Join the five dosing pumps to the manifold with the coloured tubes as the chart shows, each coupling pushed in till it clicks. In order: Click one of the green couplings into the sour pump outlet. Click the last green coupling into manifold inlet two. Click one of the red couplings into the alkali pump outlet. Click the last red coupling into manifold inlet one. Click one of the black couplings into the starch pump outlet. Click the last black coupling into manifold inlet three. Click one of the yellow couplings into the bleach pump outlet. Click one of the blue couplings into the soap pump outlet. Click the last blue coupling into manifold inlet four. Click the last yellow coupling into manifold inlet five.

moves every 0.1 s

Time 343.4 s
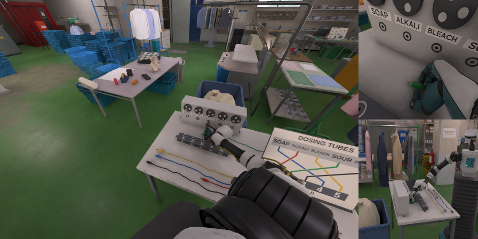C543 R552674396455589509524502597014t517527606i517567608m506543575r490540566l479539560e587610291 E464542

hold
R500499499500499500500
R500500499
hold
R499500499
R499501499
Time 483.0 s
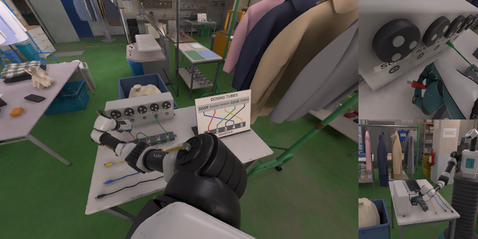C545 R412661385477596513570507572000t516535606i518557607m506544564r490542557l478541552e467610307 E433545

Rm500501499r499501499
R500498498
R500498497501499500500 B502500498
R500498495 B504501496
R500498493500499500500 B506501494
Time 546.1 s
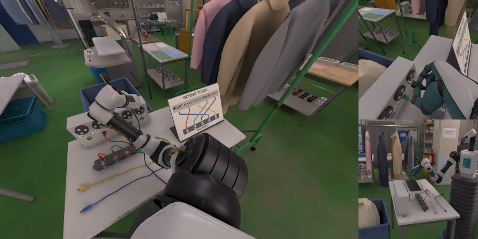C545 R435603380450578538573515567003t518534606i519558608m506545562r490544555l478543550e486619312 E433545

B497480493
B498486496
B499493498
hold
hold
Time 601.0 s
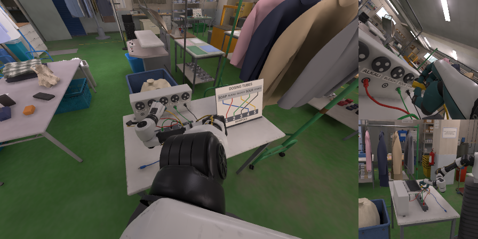C546 R478621388527571566512430570002t517535606i519558607m506545562r489543556l478542551e542599335 E424546

R503515546494516515500
R503520533492516520500
R504523522491516522500
R505525513492517522500
R505525507494517521500
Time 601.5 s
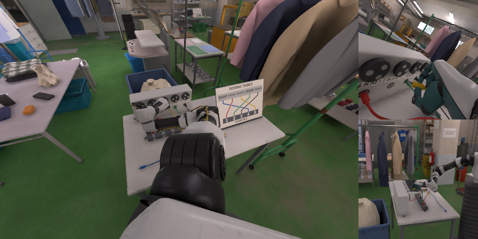C547 R480633404517586549554451568002t517535606i519558607m506545562r489543556l478542551e535594341 E424546

R506527504495518521500
R507527502495518521500
R508528501495519520500
R508528500496520520500
R507529499497520519500
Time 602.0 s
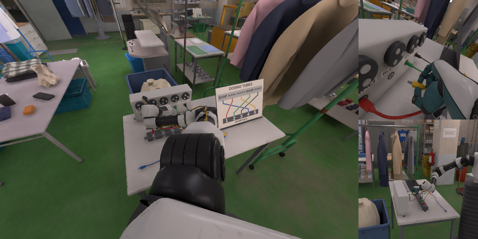C547 R483649405497592539587483546002t517535606i518558607m506545562r489543556l478542551e534594341 E424546

R505526500498519517500
R500517505498513511500t503521487i504481488
R496507511499506505500t503519489i504483490
R496500508t503515492i503486493m500501499r500501499l500500499
Rt502511495i502490496
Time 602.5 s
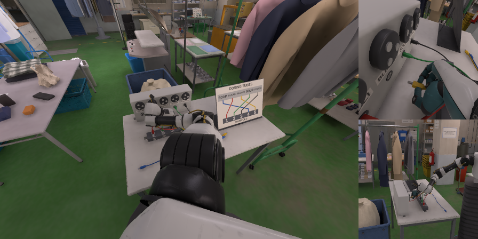C547 R484657409489592538596500528002t517535606i518558607m506545562r489543555l478542551e531599339 E424546

hold
R501498499m500499501
hold
hold
R496497508502501501500
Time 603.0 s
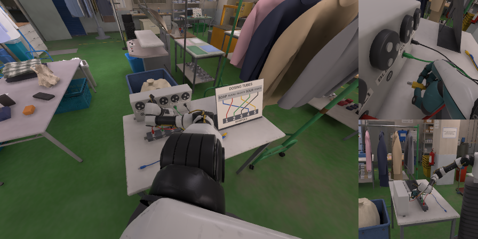C547 R484657409489592538596500529002t517534607i519558607m506545562r490544555l478542550e531599339 E424546

R494496516504503502500
R493497517i501490495r500499501l501500501
R493498515t503515492i502488493
R494498513t502512494i501490495
R495498512
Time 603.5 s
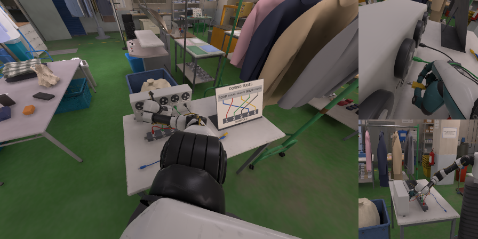C547 R481657418488590541597501526002t516534607i520558607m506545563r490543556l478542551e522604338 E424546

R497498509i501490495
R497498506
R497498504
R497498503t503513493i502489494
Rt504516492i502487493
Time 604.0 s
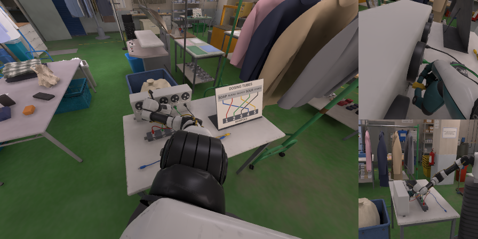C546 R479657421489590541597500526002t516534607i519558607m506545563r490543556l478542551e517605338 E424546

Rt504518490i502485491
Rt505520488i503483489
Rt505521487i503481488
R497497501t506523485i504479486
R497497502500501500500
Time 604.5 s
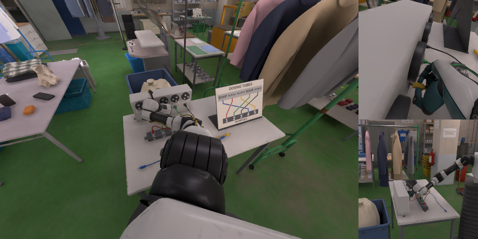C546 R479657422489590541597500526002t515535606i518558607m506545563r490543556l478542551e516605338 E424546

R496497503500502500500i505479486
R495498503500503500500
R495497504501503500500
R495496504501502500500
R495496505500502500500
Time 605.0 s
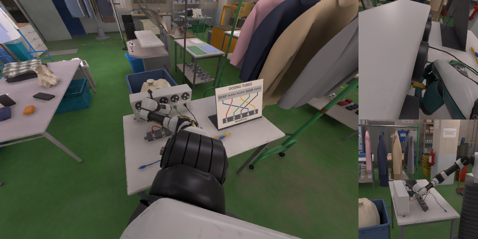C546 R478657423491590542598500521001t516535606i518558607m506545563r490543556l478542551e511607337 E424546

hold
hold
hold
R495496504
R493494505
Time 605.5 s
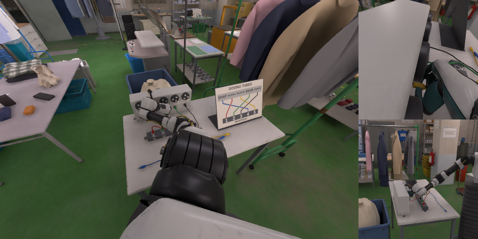C546 R478657423492591541598500520001t515536606i518558607m506545563r490543556l478542551e509607337 E424546

R492494505
R490495504
R490496503
R491498503
R494499505
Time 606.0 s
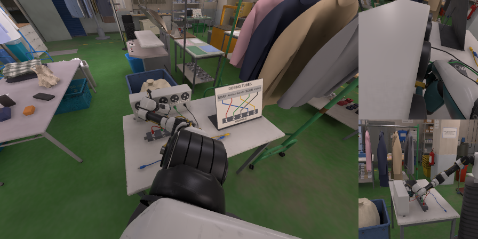C546 R477657423492591542598500519000t515538605i518560608m506545563r490543556l478542551e507607337 E424546

R497498506
R498496506
R499495506
R497494506
R494495505
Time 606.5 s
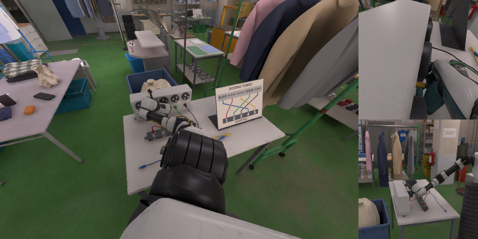C546 R478657424491591541598500520000t514537605i518559608m506545563r490543556l478542551e509607337 E424546

R493496504
hold
hold
hold
R499497498
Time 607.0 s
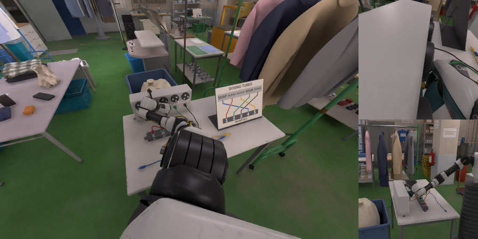C546 R477657424491591542598500520000t514537605i518559608m506545563r490543556l478542551e508607337 E424546

R499496497
R499496497
R500496496
hold
hold
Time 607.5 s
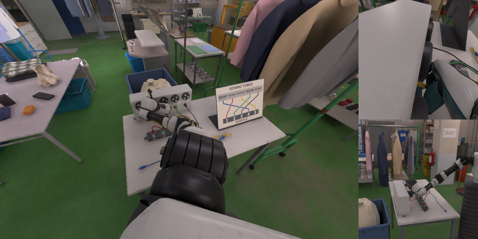C547 R478657422491590542598500520000t516537606i518559608m506545563r490543556l478542551e511607336 E424546

R500497498
hold
hold
Rt504521485
Rt503519488i504481488
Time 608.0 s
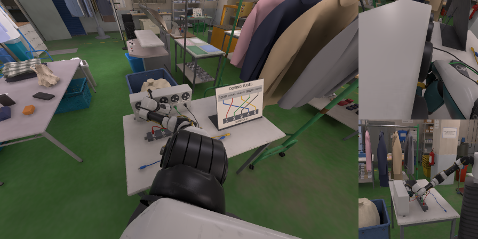C547 R478657423491591541598500520000t516537606i518559608m506545563r490543556l478542551e511607336 E424546

R500497497t502508496i502491496
R501497496t501499500i500500501
Rt500497501i499502500
R500497497t500495501i499504499
Rt500491500i499508498m500499504r500499504l500499503
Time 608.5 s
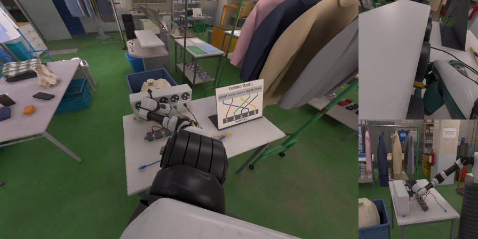C547 R478657422491590542598500520007t516532607i518563608m506545563r490543556l478542551e511607337 E424546

Rt501492500i499507499m500499506
Rt501496499m500500506r500497504l501498506
Rt501499500i500501500m500500506r500499505l500499503
Ri500499500m500500506r500499505l500500503
Rr500500504l500500502
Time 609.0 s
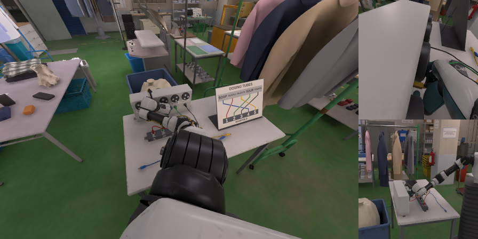C547 R478657422491590542598500520015t517526606i517568608m506544573r490540564l478540557e511607337 E424546

Ri500499500
Rr500500501
R501494496r500500501l501500501
R502488493
R503477489
R504466486l500499501
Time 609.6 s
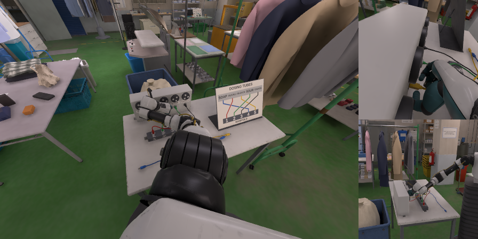C547 R479652420491590542598500520015t517526607i517568608m506544574r490540566l479540559e516604338 E424546

R505459484
R505457485500500500500
R503465488
R501482492
hold
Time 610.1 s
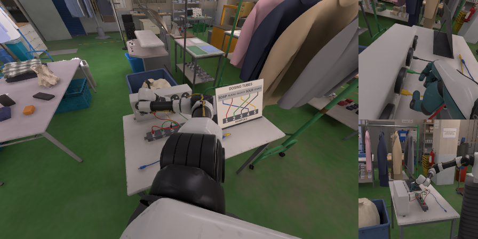C547 R480636414491590543598500520015t517526607i517568608m506544574r490540566l478539560e529583349 E424546

hold
hold
hold
hold
R501497498
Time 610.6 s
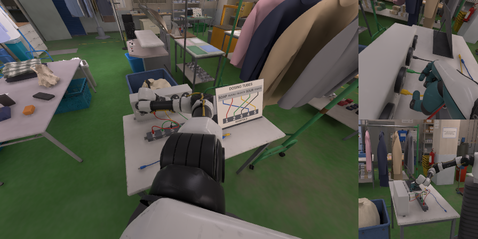C547 R480636414491590542598500520015t517526607i517568608m506544574r490540566l478539560e529582349 E424546

hold
hold
hold
R492494490506493497500
R484490479512486494500
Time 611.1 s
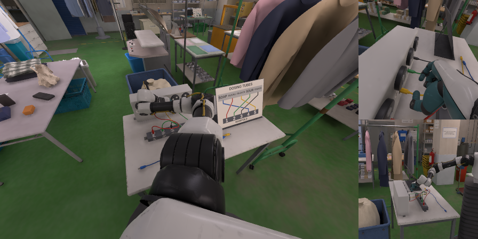C547 R478634411491588546596496527015t517526607i517568608m506544574r490540566l478539560e529582348 E424546

R479488469516482493500
R477486463517479493500
R478487455515477494500
R480488448512475495500
R483491443507474495500
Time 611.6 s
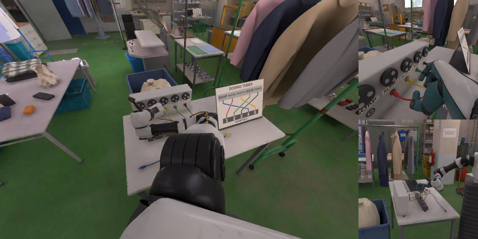C547 R467628390477576561577476559015t517526607i517568608m506544574r490540566l478539560e536599337 E424546

R486495440503473495500
R489501439500473495500
R491506440497473495500
R493512443493473495500
R494518447491473495500
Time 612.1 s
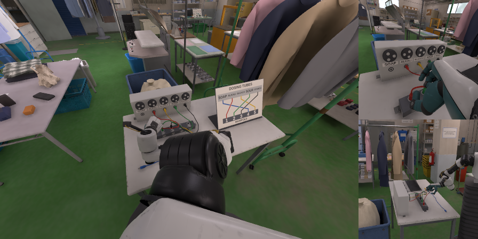C546 R461631360459582541538475589015t517526607i517568608m506544574r490540566l478539560e548609320 E424546

R494524450489473495500
R494529452488473495500
R494533455488474495500
R494536457487474496500
R494538457487474497500
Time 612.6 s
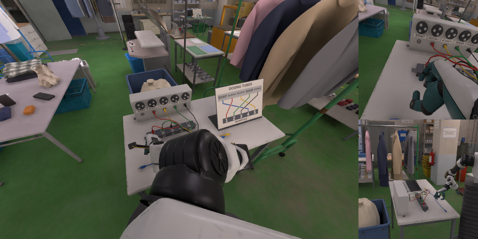C546 R459648335456590502492494599015t517526607i517568608m506544574r490540566l478539560e561611304 E424546

R495539458488475498500
R497535462491480499500
R499529469493486501500
R500524480496492501500
R500521490498496500500
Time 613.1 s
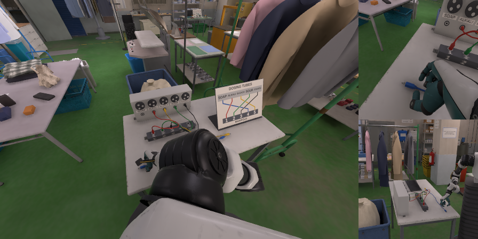C546 R458664320459589480466506594015t517526607i517568608m506544574r490540566l478539560e564614287 E424546

R499512497
R499504499
hold
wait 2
R498499499
R497500499
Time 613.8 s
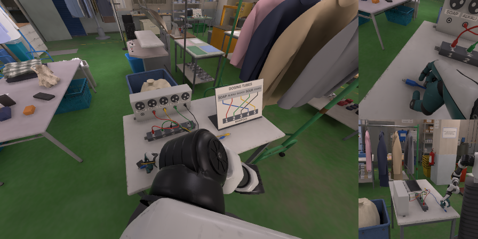C546 R458667319460589479465506594015t517526607i517568608m506544574r490540566l478539560e564614285 E424546

R497500500
hold
hold
hold
R489503500501500501500
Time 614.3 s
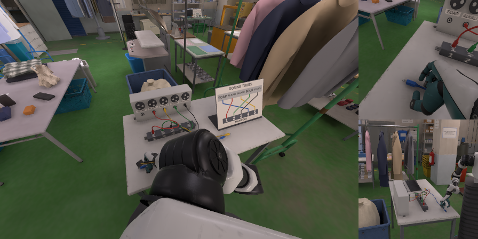C546 R458667320460589479465506594015t517526607i517568608m506544574r490540566l478539560e563615285 E424546

R481508501
R484512500
R493513499
R499512499
R500508499
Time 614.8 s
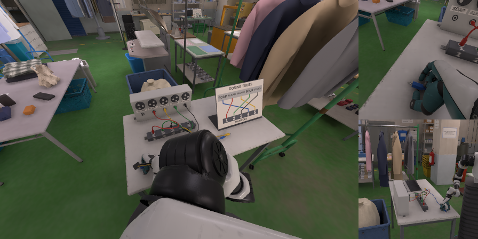C546 R453673320459589480465505594015t517526607i517568608m506544574r490540566l478539560e557620281 E424546

R499504499
R499502499
hold
Ri500500501m500500501
Rt500505500i500496501
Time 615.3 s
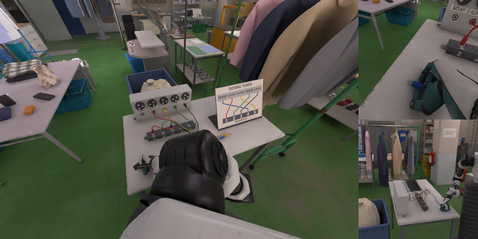C546 R452674320458589480465504594014t517526607i517567607m506544574r490540566l478539560e556621280 E424546

hold
Ri500496501
Ri500496501
Rt500501500i500496501
Rt500502500i500495501
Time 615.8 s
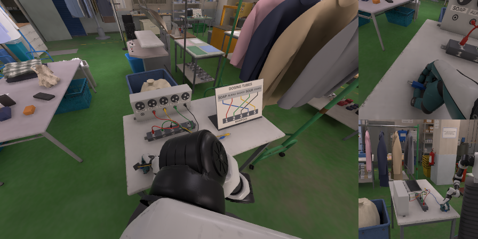C546 R452674320458589480465504594006t517531607i518562608m506544574r490540566l478539560e556621280 E424546

Rt500503500i500495500
Rt500501500i500499500
Rt501507496i501493496m500500499r500500499l501500499
Rt502516490i503485490m500500497r500500497l501500497
R500501499t503522486i504480486m500500497
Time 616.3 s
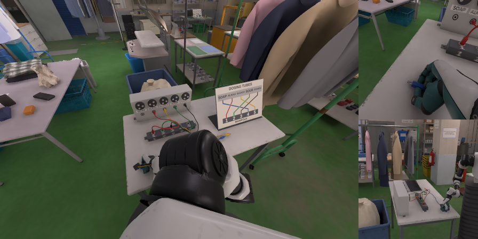C546 R452674320459589480465505594002t517534606i519558606m506544573r490540565l479539559e556621280 E424546

R499496499t503520487i504482488m500500497r500500497l501500497
R499491499t503521487i502481489m500500497r500500497l501501497
R499485499t502517490i502484492m500500497
R499480499t502513493i502488494m500500497r500500497l500500498
R499475499t501508495i501491496m500500497r500500497l500500498
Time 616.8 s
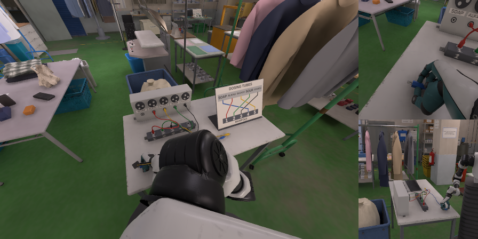C546 R453669320459589480465505594001t517535606i519558607m506544568r490540561l479540554e558620282 E424546

R499473499m500500497l500500498
R499482499m500500497r500501497l500501498
R498493499
Rm500501498l500501499
hold
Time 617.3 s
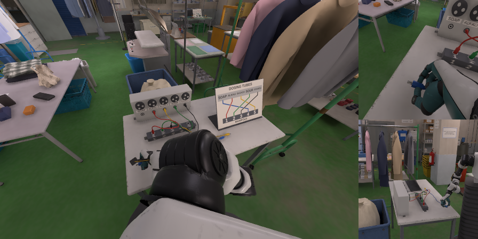C546 R453662320459589480465505594002t517534606i519558607m506544564r490541557l479540552e559618285 E424546

Rr500502499l500501499
R499498500
R493496504498505500500
R485492508494511501500
R477489512491517502500
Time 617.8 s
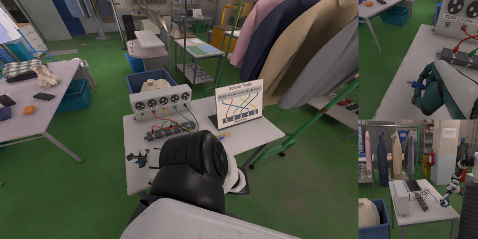C546 R449660323455587479475510596002t517534606i519558607m506545563r490542556l478542551e555621286 E424546

R473486515489520503500
R472484517489522503500
R474484518489523502500t502510495r499501500
R476484520490524501500t502511494i502490495
R478484524492525500500i502491496
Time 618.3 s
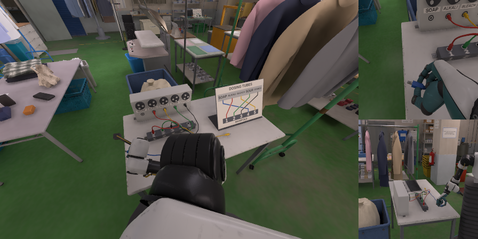C546 R435652333443581484515529594002t517534606i520558607m506545563r490543556l478542551e535629293 E424546

R482485530494525498500t502513493i502489494
R486486535497525496500t502511494i501490495m500500499r500500499
R491488540499525494500t502513493i500488494
R496490544500524493500t503515491i500487493
R501492547501524492500t504518489i502485491
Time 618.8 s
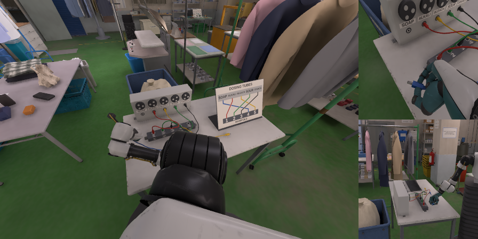C546 R431646355448585506558530576002t517534606i518558607m506545562r490543555l478542551e513629306 E424546

R504495549502524491500t504520488i504483490
R509502548502524492500t503522486i504481488
R514508548502525492500
R518515544503523493500t503521486
R520518541503521494500
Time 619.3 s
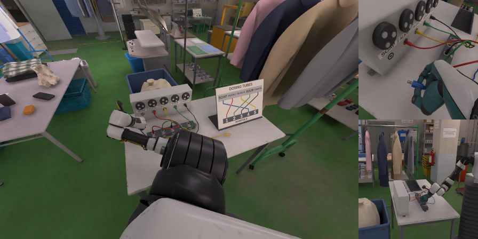C546 R439651381468591527588518545001t518535606i519558607m506545562r490543555l478542550e501622318 E424546

R519519534503517496500
R515515527502513498500
R508508520501507499500
R499501516
R497498510t503520487
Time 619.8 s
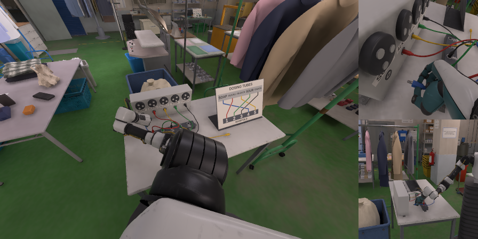C547 R443657394476591534594514530001t518535606i519558607m506545562r490543555l478542550e496619322 E424546

R498498503501500500500t503516490i503485491l500501500
Rt502512493i502489494m500501499r500501499l500501499
Rt501509495i501492496
hold
Rm500500501l500500501
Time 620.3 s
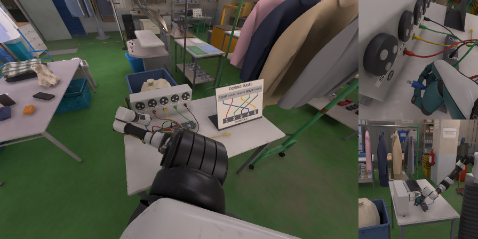C547 R443657395476591534594514530003t518534606i518558607m506546561r490544555l478543550e495618322 E424546

R501498499
hold
hold
Rr500500501l501499500
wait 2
R498497507499500499500
R495497515498499499500
